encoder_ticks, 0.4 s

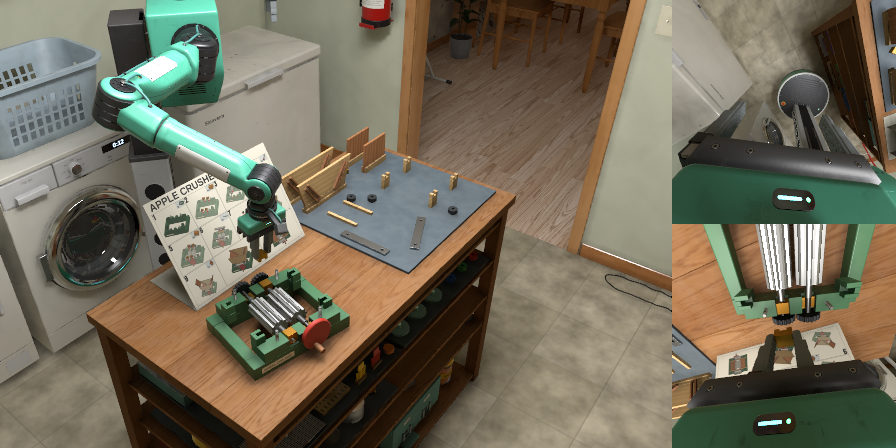R joints 77 121 -101 96 -81 73 31, 165 -753 172, -7 12 -99, -86 -51 0, 26. L joints 109 68 -79 137 -64 104 -108, 351 278 429, -1 0 -100, 0 -100 0, 110. Torso joints 794. Base. Camera 69 -2018 1138, 18 80 -58, 98 -22 0
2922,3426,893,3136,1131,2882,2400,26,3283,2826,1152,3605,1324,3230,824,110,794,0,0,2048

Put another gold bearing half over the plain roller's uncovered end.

2930,3429,832,3050,1156,2845,2338,12,3283,2825,1151,3603,1323,3231,824,110,794,0,0,2048
